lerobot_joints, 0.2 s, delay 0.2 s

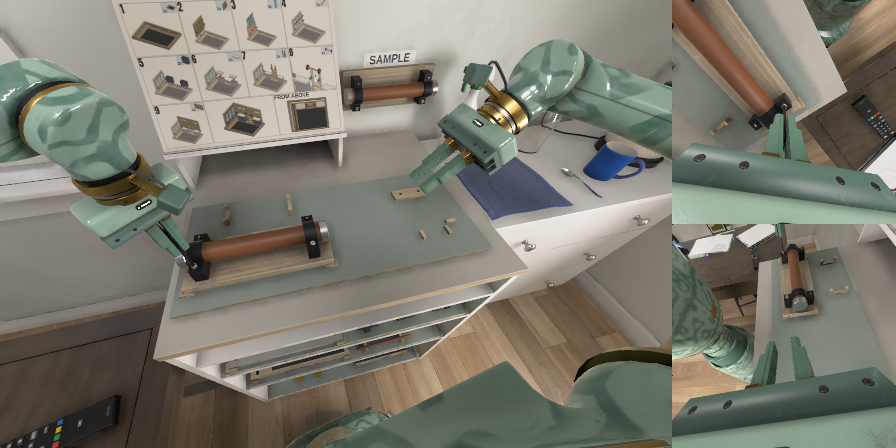R joints 83 83 -65 113 -72 86 -88, 421 -275 183, 2 75 -66, 100 -2 1, 20. L joints 123 34 -110 109 -103 93 -104, 471 135 128, 1 0 -100, -56 83 0, 4. Torso joints 263. Base. Head -20 49. Camera 171 -27 444, 61 -22 -76, -34 -94 0
{"right_j1.pos": 83.2, "right_j2.pos": 82.6, "right_j3.pos": -65.3, "right_j4.pos": 112.8, "right_j5.pos": -72.0, "right_j6.pos": 86.1, "right_j7.pos": -88.2, "right_grip.pos": 18, "left_j1.pos": 123.3, "left_j2.pos": 33.7, "left_j3.pos": -109.6, "left_j4.pos": 108.5, "left_j5.pos": -102.6, "left_j6.pos": 93.4, "left_j7.pos": -103.6, "left_grip.pos": 4, "t1.pos": 262.9, "forward.pos": 0.0, "left.pos": 0.0, "turn_left.pos": 0.0, "pan.pos": -20.2, "tilt.pos": 49.4}

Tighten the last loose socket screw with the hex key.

{"right_j1.pos": 83.3, "right_j2.pos": 82.6, "right_j3.pos": -65.3, "right_j4.pos": 112.8, "right_j5.pos": -72.0, "right_j6.pos": 86.2, "right_j7.pos": -88.2, "right_grip.pos": 18, "left_j1.pos": 123.8, "left_j2.pos": 33.5, "left_j3.pos": -110.3, "left_j4.pos": 108.4, "left_j5.pos": -101.9, "left_j6.pos": 92.6, "left_j7.pos": -119.5, "left_grip.pos": 0, "t1.pos": 262.8, "forward.pos": 0.0, "left.pos": -0.1, "turn_left.pos": 0.0, "pan.pos": -20.1, "tilt.pos": 49.4}
